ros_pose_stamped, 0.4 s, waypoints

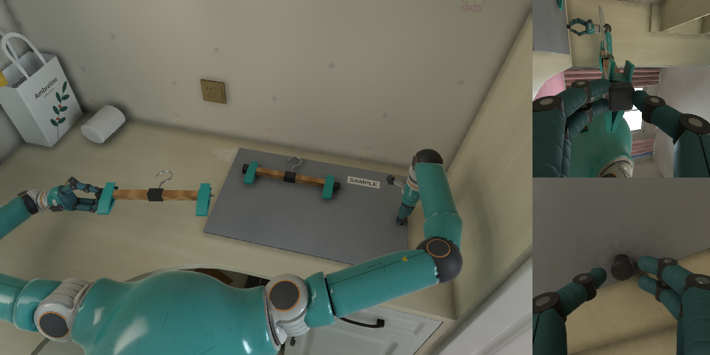R 487 -583 47, 0 1 -100, 86 -51 0, 32, tips 0 -24 146, 12 25 147, -12 25 146. L 414 310 178, 0 -97 24, 0 24 97, 21, tips 0 19 145, 12 -19 146, -12 -19 146. Base. Camera -222 -209 987, 67 5 -74, 6 -100 -1
right_pose: {position: {x: 0.4869, y: -0.5830, z: 0.0473}, orientation: {x: -0.870, y: -0.493, z: -0.003, w: 0.002}}
right_gripper: {position: 0.0318}
right_thumb: {thumb_x: 0.0000, thumb_y: -0.0239, thumb_z: 0.1458}
right_index: {index_x: 0.0115, index_y: 0.0250, index_z: 0.1466}
right_middle: {middle_x: -0.0115, middle_y: 0.0250, middle_z: 0.1464}
left_pose: {position: {x: 0.4136, y: 0.3102, z: 0.1777}, orientation: {x: 0.617, y: 0.000, z: 0.002, w: 0.787}}
left_gripper: {position: 0.0205}
left_thumb: {thumb_x: 0.0000, thumb_y: 0.0188, thumb_z: 0.1450}
left_index: {index_x: 0.0115, index_y: -0.0187, index_z: 0.1460}
left_middle: {middle_x: -0.0115, middle_y: -0.0189, middle_z: 0.1462}
base: {forward: 0.0000, left: 0.0000, turn_left: 0.000}

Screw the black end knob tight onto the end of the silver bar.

right_pose: {position: {x: 0.4857, y: -0.5829, z: 0.0320}, orientation: {x: -0.870, y: -0.493, z: -0.003, w: 0.002}}
right_gripper: {position: 0.0153}
right_thumb: {thumb_x: 0.0000, thumb_y: -0.0142, thumb_z: 0.1458}
right_index: {index_x: 0.0115, index_y: 0.0170, index_z: 0.1466}
right_middle: {middle_x: -0.0115, middle_y: 0.0170, middle_z: 0.1464}
left_pose: {position: {x: 0.4127, y: 0.3094, z: 0.1789}, orientation: {x: 0.615, y: -0.001, z: 0.002, w: 0.789}}
left_gripper: {position: 0.0053}
left_thumb: {thumb_x: 0.0000, thumb_y: -0.0082, thumb_z: 0.1306}
left_index: {index_x: 0.0115, index_y: -0.0004, index_z: 0.1398}
left_middle: {middle_x: -0.0115, middle_y: -0.0019, middle_z: 0.1406}
base: {forward: 0.0002, left: -0.0006, turn_left: 0.000}
